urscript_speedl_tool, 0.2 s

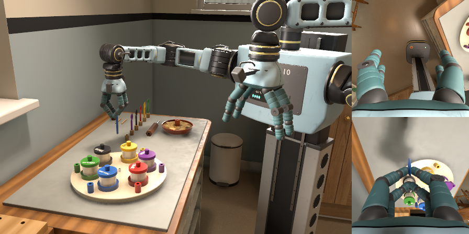R -219 376 1112, 0 100 1, 98 0 -21, 0, tips 19 -9 131, 19 6 131, -19 4 130, -19 -7 130. L 176 227 626, 0 100 0, -67 0 74, 112, tips 19 66 131, 19 -66 131, -19 -66 131, -19 66 131. Base. Camera 561, 1 33 94, 100 -2 0

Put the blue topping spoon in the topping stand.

speedl(in_tool([-0.229, 0.025, -0.029, 0.00, 0.00, 0.00]), a=5) # right
rq_move(255) # right
set_thumb([0.000, 0.000, 0.000]) # right
set_index([0.000, 0.000, 0.000]) # right
set_middle([0.000, 0.000, 0.000]) # right
set_ring([0.000, 0.000, 0.000]) # right
speedl(in_tool([0.000, 0.000, 0.000, 0.00, 0.00, 0.00]), a=5) # left
rq_move(0) # left
set_thumb([0.000, 0.000, 0.000]) # left
set_index([0.000, 0.000, 0.000]) # left
set_middle([0.000, 0.000, 0.000]) # left
set_ring([0.000, 0.000, 0.000]) # left
set_base([0.000, 0.000, 0.00])
